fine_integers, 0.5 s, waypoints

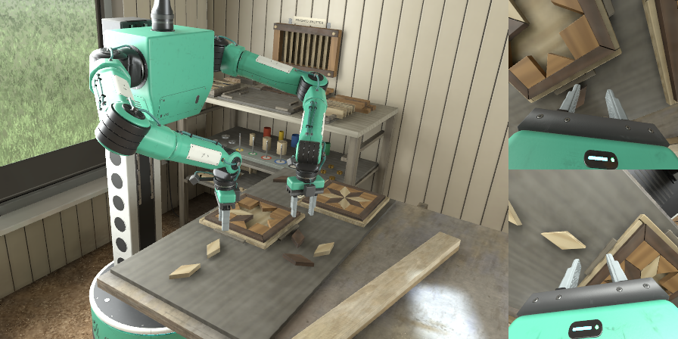R 445 -156 798, 0 0 -100, -72 69 0, 50. L 610 50 803, -1 0 -100, 64 77 0, 50. Base. Camera 1193 -1166 1511, -50 78 -39, 83 56 5
44540,-15579,79773,12332,-28872,-20,5025,61007,4973,80309,-10597,-29508,-33,5025,0,0,0

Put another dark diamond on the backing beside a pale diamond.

46078,-28274,79712,12178,-28972,-21,5025,63376,-1323,78050,-10519,-29600,-48,5025,8,80,-1
